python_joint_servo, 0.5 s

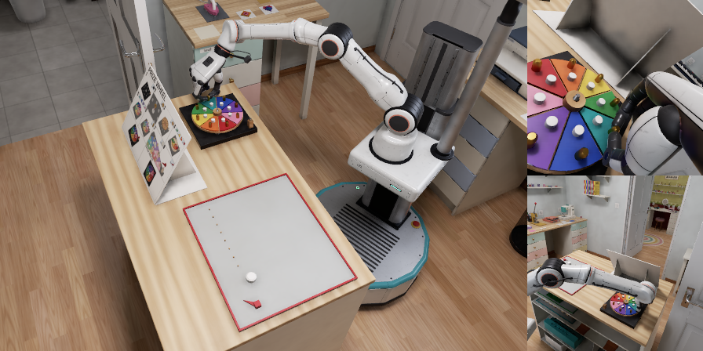R joints 77 51 58 24 71 -106, 373 -688 52, 7 -2 -100, 98 -17 8, 0, tips 24 50 153, 26 78 156, 9 64 89, -14 61 79, -31 59 72. Torso joints 464. Base. Camera 1360 394 1267, -52 -40 -75, -65 75 5
arm.servo_j([1.341, 0.883, 1.018, 0.426, 1.243, -1.845])
arm.gripper.move(0.000)
arm.move_thumb(0.024, 0.050, 0.153)
arm.move_index(0.026, 0.078, 0.156)
arm.move_middle(0.009, 0.064, 0.089)
arm.move_ring(-0.014, 0.061, 0.079)
arm.move_little(-0.031, 0.059, 0.072)
torso.move(0.464)
base.move(0.000, 0.000, 0.000)

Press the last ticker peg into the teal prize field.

arm.servo_j([1.341, 0.886, 1.027, 0.431, 1.235, -1.851])
arm.move_thumb(0.026, 0.062, 0.149)
arm.move_index(0.029, 0.067, 0.150)
arm.move_little(-0.030, 0.059, 0.072)
